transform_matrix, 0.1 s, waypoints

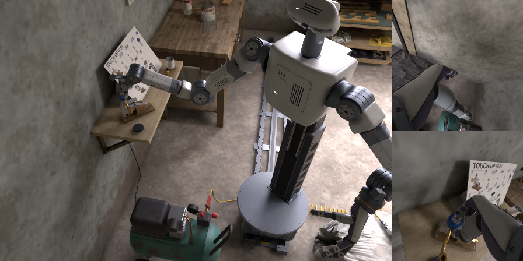R 515 -712 165, 27 -6 -96, -24 -97 -1, 19, tips 10 23 124, 15 69 125, 7 44 64, -10 41 57, -22 41 51. L 492 411 352, 61 -64 -47, -45 -76 46, 96, tips 15 12 123, 21 -106 124, 4 -106 125, -13 -107 122, -28 -104 102. Base. Camera 984 483 1215, -42 -53 -74, -76 65 -3
right matrix: 0.932 -0.240 0.272 0.515 -0.232 -0.971 -0.061 -0.712 0.279 -0.006 -0.960 0.165; gripper: 0.019; thumb: 0.010 0.023 0.124; index: 0.015 0.069 0.125; middle: 0.007 0.044 0.064; ring: -0.010 0.041 0.057; little: -0.022 0.041 0.051
left matrix: 0.653 -0.453 0.607 0.492 0.068 -0.763 -0.643 0.411 0.754 0.461 -0.467 0.352; gripper: 0.096; thumb: 0.015 0.012 0.123; index: 0.021 -0.106 0.124; middle: 0.004 -0.106 0.125; ring: -0.013 -0.107 0.122; little: -0.028 -0.104 0.102
base: 0.000 0.000 0.000

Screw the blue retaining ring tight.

right matrix: 0.806 -0.545 0.232 0.515 -0.523 -0.838 -0.153 -0.711 0.278 0.002 -0.961 0.165; gripper: 0.004; thumb: 0.018 0.040 0.121; index: 0.017 0.051 0.120; middle: 0.007 0.045 0.064; ring: -0.010 0.041 0.056; little: -0.021 0.041 0.051
left matrix: 0.655 -0.448 0.609 0.492 0.068 -0.767 -0.638 0.412 0.753 0.459 -0.472 0.352
